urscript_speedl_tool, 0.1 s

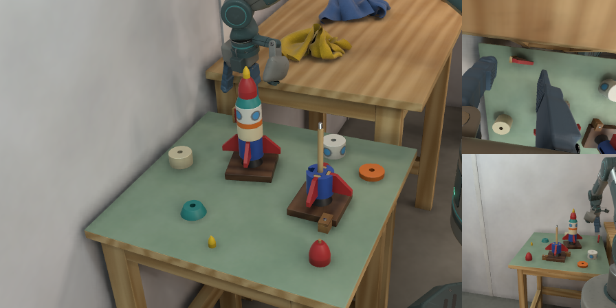R 1 724 1407, 7 99 13, 80 2 -60, 70. Base. Camera 823, -4 54 84, 100 7 0

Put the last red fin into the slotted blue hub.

speedl(in_tool([0.004, -0.021, 0.045, 0.00, 0.00, 0.00]), a=5)
rq_move(57)
set_base([0.000, 0.000, 0.00])
